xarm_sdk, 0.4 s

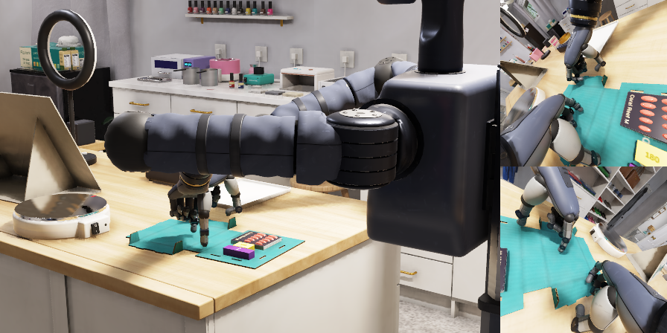R 616 -104 13, 4 4 -100, 66 75 6, 27, tips 16 18 107, 16 76 108, 6 43 75, -10 40 66, -21 39 60. L 548 32 26, -2 1 -100, -80 59 2, 58, tips 15 3 124, 15 -96 126, 6 -44 74, -10 -40 66, -22 -39 60. Base. Camera -500 1237 538, 59 -78 -23, -80 -60 -2
right.set_servo_cartesian([615.6, -104.0, 13.4, 176.6, 0.0, 138.4])
right.set_gripper_position(241)
right.move_thumb(16.4, 17.7, 106.6)
right.move_index(16.1, 76.3, 108.0)
right.move_middle(6.0, 43.5, 74.6)
right.move_ring(-9.8, 40.1, 66.4)
right.move_little(-21.5, 39.4, 59.7)
left.set_servo_cartesian([548.2, 31.7, 25.7, 179.0, -0.2, -126.4])
left.set_gripper_position(510)
left.move_thumb(14.9, 2.8, 124.2)
left.move_index(15.5, -95.8, 125.5)
left.move_middle(6.3, -43.8, 74.0)
left.move_ring(-9.7, -39.8, 65.7)
left.move_little(-21.6, -38.8, 59.8)
base.move(0.0, 0.0, 0.0)

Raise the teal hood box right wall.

right.set_servo_cartesian([616.0, -104.3, -2.5, 176.7, 0.0, 138.4])
right.set_gripper_position(245)
right.move_thumb(16.3, 17.7, 106.7)
right.move_index(15.7, 76.6, 107.9)
right.move_middle(6.0, 43.5, 74.7)
right.move_ring(-9.9, 40.9, 65.9)
right.move_little(-21.3, 39.5, 59.7)
left.set_servo_cartesian([548.5, 31.6, 10.2, 179.0, -0.2, -126.4])
left.set_gripper_position(513)
left.move_index(15.4, -95.9, 125.5)
left.move_middle(6.4, -43.8, 74.1)
left.move_little(-21.3, -38.9, 59.0)
